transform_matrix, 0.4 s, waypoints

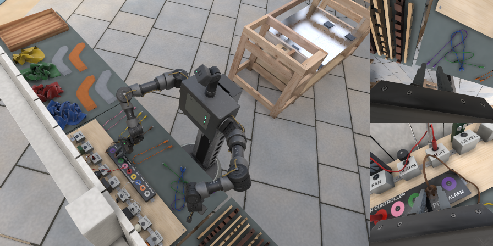R 622 -208 67, 70 -16 -70, -23 -97 0, 27. L 465 429 242, -33 -6 -94, 17 -98 0, 27. Base. Camera 923 640 1745, -41 -38 -83, -77 63 9
right matrix: 0.680 -0.228 0.697 0.622 -0.160 -0.974 -0.162 -0.208 0.716 -0.001 -0.699 0.067; gripper: 0.027
left matrix: 0.926 0.173 -0.335 0.465 0.163 -0.985 -0.058 0.429 -0.340 -0.001 -0.941 0.242; gripper: 0.027
base: 0.000 0.000 0.000

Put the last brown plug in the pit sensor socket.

right matrix: 0.701 -0.219 0.678 0.603 -0.150 -0.976 -0.160 -0.204 0.697 0.010 -0.717 0.096; gripper: 0.030
